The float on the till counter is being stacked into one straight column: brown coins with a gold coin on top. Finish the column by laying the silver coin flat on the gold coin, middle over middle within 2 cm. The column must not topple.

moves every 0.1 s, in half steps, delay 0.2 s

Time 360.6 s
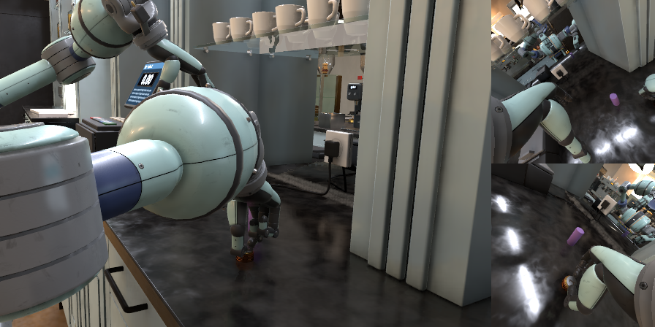C510 R502558405500600500543500590008t517530607i518563608m506544567r490542560e463512303 L470506451500600501413500452096t515512623i521394624m504394625r487393622e393481498

Ri501498499
Rt500501500i500499500
Rt500499500i500501500
hold
Rt500498500i500502500
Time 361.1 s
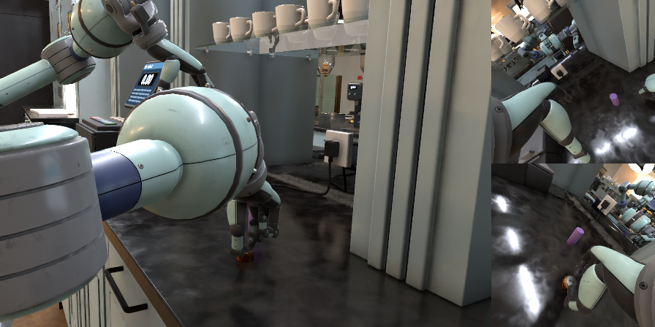C510 R502558405500600500543500590008t517530607i518563608m506544567r490542560e463512303 L470506451500600501413500452096t515512623i521394624m504394625r487393622e393481498

Rt500496500i500504500m500500502r500499502
Rt499494500i499507500m500500504r500499504
Rm500500505r500499504
Rm500500504r500499504
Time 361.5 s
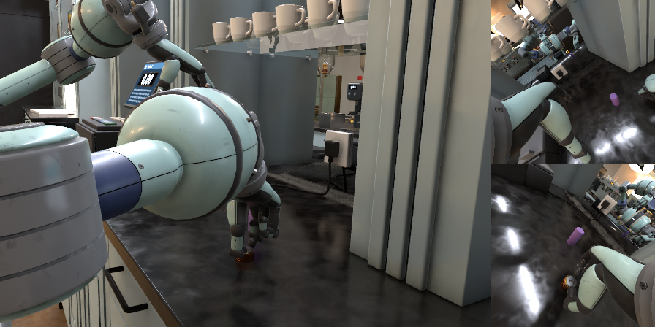C510 R502558404500600500543500590015t517525607i518567608m506543569r490541562e463512303 L470506451500600501413500452096t515512623i521394624m504394625r487393622e393481498

Rm500500503
R497496500
R497488500
R497476497
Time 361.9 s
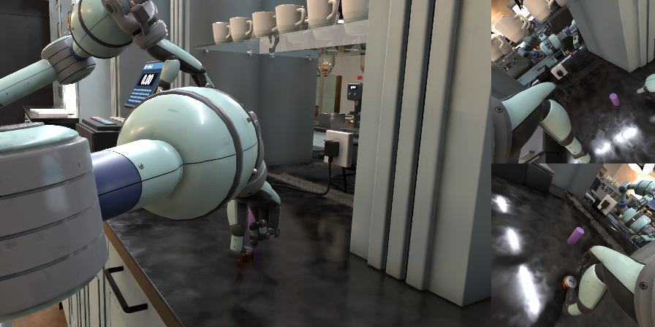C510 R502558405500600500543500590019t516523607i517571608m506543574r490540566e463512303 L470506451500600501413500452096t515512623i521394624m504394625r487393622e393481498

R496464496
R490450494
R480434490
R465426482
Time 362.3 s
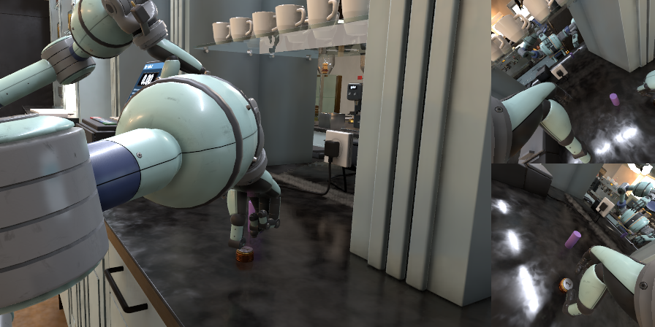C510 R501551404500600500544500590019t516523607i517571608m506543574r490540566e463511303 L470506451500600501413500452096t515512623i521394624m504394625r487393622e393481498

R450424474
R442432469501500501500
R441446467e485486484
R450460472
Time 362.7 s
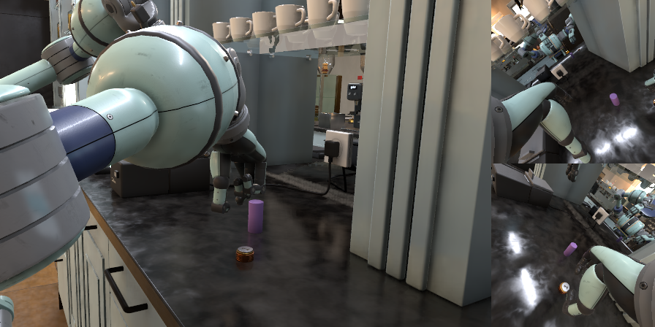C510 R492537400500600500544500590019t516523607i517571608m506543574r490540566e459508298 L470506451500600501413500452096t515512623i521394624m504394625r487393622e393481498

R462474480
R477484487 L497500500
R487492494
hold
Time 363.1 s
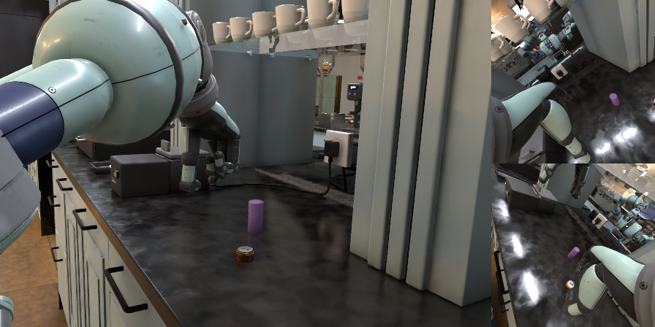C510 R485531395500600500544499590019t516523607i517571608m506543574r490540566e456507294 L470506451500600501413500452096t515512623i521394624m504394625r487393622e393481498

hold
hold
R499500499
hold
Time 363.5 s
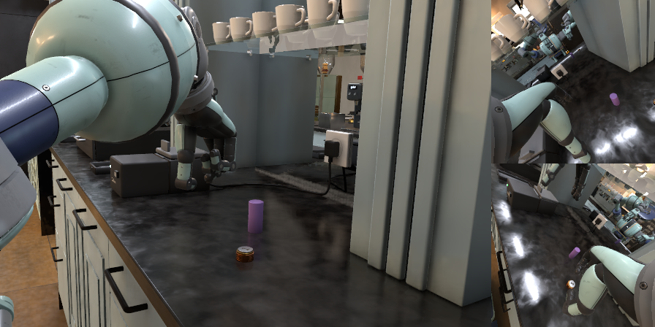C510 R484530395500600500544500590019t516523607i517571608m506543574r490540566e456507294 L470507451500600501413500452096t515512623i521394624m504394625r487393622e393481498

hold
hold
hold
hold
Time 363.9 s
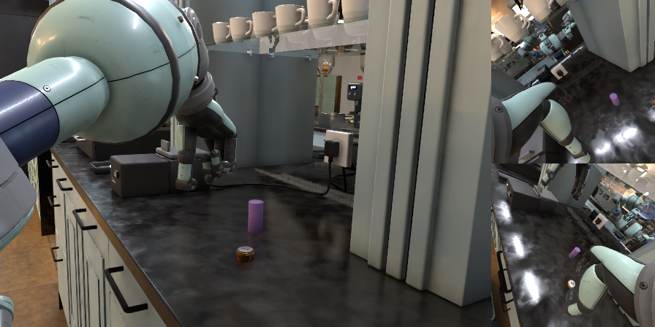C510 R484531395500600500544500590019t516523607i517571608m506543574r490540566e456507294 L470507451500600501413500452096t515512623i521394624m504394625r487393622e393481498

done
